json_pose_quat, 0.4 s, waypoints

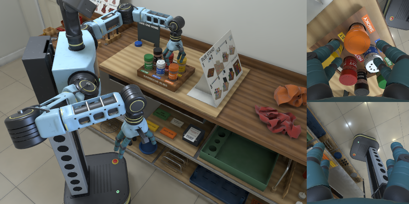R 242 -422 253, 0 0 -100, -95 -31 0, 112, tips 19 -66 131, 19 66 131, -19 66 131, -19 -66 131. L 541 197 184, 0 0 -100, -98 -19 0, 62, tips 19 39 131, 19 -39 131, -19 -39 131, -19 39 131. Base. Camera 190 -976 966, 15 72 -67, 98 -18 2
{"right": {"position": [0.242, -0.422, 0.253], "rotation": [0.001, -0.810, 0.586, 0.000], "gripper": 0.112, "thumb": [0.019, -0.066, 0.131], "index": [0.019, 0.066, 0.131], "middle": [-0.019, 0.066, 0.131], "ring": [-0.019, -0.066, 0.131]}, "left": {"position": [0.541, 0.197, 0.184], "rotation": [0.000, 0.772, -0.636, 0.001], "gripper": 0.062, "thumb": [0.019, 0.039, 0.131], "index": [0.019, -0.039, 0.131], "middle": [-0.019, -0.039, 0.131], "ring": [-0.019, 0.039, 0.131]}, "base": [0.000, 0.000, 0.000]}

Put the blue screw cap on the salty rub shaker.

{"left": {"position": [0.522, 0.240, 0.213], "rotation": [-0.001, 0.971, -0.241, 0.001], "gripper": 0.063, "thumb": [0.019, 0.039, 0.130], "index": [0.019, -0.040, 0.131], "middle": [-0.019, -0.040, 0.131]}}
